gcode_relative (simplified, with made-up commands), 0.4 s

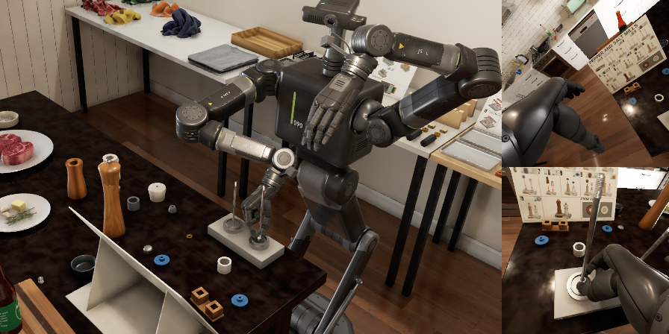R 354 81 71, 22 44 -87, 89 -46 -1, 1, tips 15 36 124, 16 58 125, 7 45 63, -10 43 56, -22 42 50. L 398 279 491, 0 0 -100, -100 0 0, 96, tips 15 12 123, 21 -106 124, 4 -106 125, -13 -107 122, -28 -104 102. Base. Camera 1318 893 1056, -64 -57 -52, -69 72 7

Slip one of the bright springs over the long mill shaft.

T1 G91 G1 X0.2 Y-0.6 Z-4.8 A0.0 B0.0 C0.0 S0.4
T1 M100 (thumb) 1.3 0.9 -0.7
